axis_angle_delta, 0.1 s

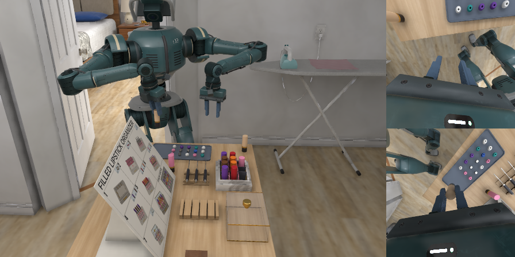R 362 -134 188, -9 20 -98, 91 42 0, 22. L 378 128 132, -1 0 -100, -76 -65 0, 42. Base. Camera 1582 -536 736, -81 38 -44, 43 90 -1

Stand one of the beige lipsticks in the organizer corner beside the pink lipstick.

right position: 0.0 0.0 0.0; gripper: 1.2
base: 3.9 3.1 -2.0
